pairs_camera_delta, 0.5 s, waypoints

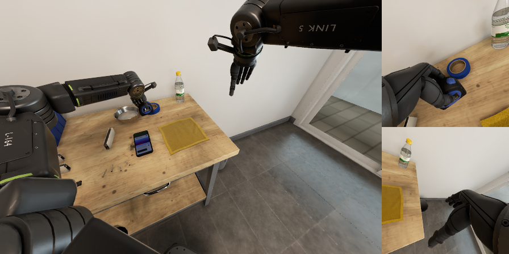R 144 -136 428, 0 75 66, 36 -62 70, 81, tips 13 -10 103, 18 89 104, 3 90 105, -11 90 102, -24 88 86. L -244 -114 690, 16 66 73, 58 54 -61, 26, tips 13 -19 104, 17 -58 105, 3 -58 105, -10 -57 102, -23 -56 92. Camera 498, 0 -75 -67

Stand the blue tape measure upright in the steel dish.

R: position x=+0 y=+0 z=+0 | L: position x=-146 y=-29 z=+52 rotation rx=+0.1 ry=-4.2 rz=-3.5 grip=-15 thumb thumb_x=+0 thumb_y=-35 thumb_z=-15 index index_x=+1 index_y=+21 index_z=-7 middle middle_x=+1 middle_y=+10 middle_z=-4 ring ring_x=+0 ring_y=+5 ring_z=-1 little little_x=+0 little_y=+2 little_z=-1
